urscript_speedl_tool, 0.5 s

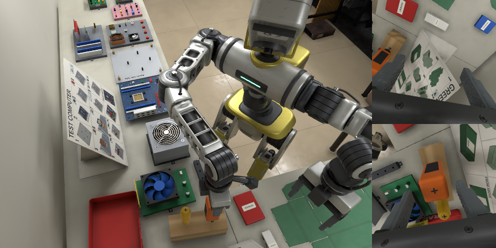R 76 759 304, 0 100 0, 13 0 -99, 66. L 295 663 243, -15 98 -10, 55 0 -84, 88. Base. Camera 996, 0 80 60, 100 1 0

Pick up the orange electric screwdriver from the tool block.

speedl(in_tool([0.001, 0.002, 0.132, 0.00, 0.00, 0.00]), a=5) # right
rq_move(102) # right
speedl(in_tool([0.000, 0.000, 0.000, 0.00, 0.00, 0.00]), a=5) # left
rq_move(51) # left
set_base([0.000, 0.000, 0.000])
